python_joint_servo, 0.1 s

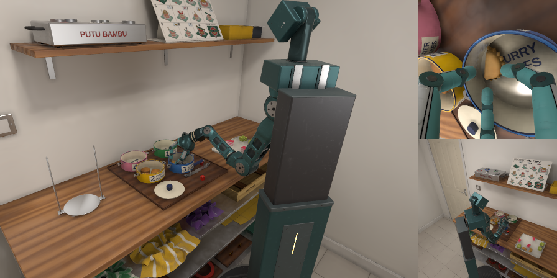R joints -33 17 98 43 -60 150, 441 378 61, 2 50 -87, -42 -78 -46, 38, tips 0 -27 152, 27 16 154, -21 12 152. Torso joints 684. Base. Camera -792 465 760, 89 -19 -42, -19 -98 4
arm.servo_j([-0.567, 0.298, 1.702, 0.748, -1.049, 2.623])
arm.gripper.move(0.038)
arm.move_thumb(0.000, -0.027, 0.152)
arm.move_index(0.027, 0.016, 0.154)
arm.move_middle(-0.021, 0.012, 0.152)
torso.move(0.684)
base.move(0.000, 0.000, 0.000)

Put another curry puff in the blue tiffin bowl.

arm.servo_j([-0.561, 0.352, 1.818, 0.692, -1.182, 2.748])
arm.move_index(0.025, 0.014, 0.153)
arm.move_middle(-0.023, 0.013, 0.152)
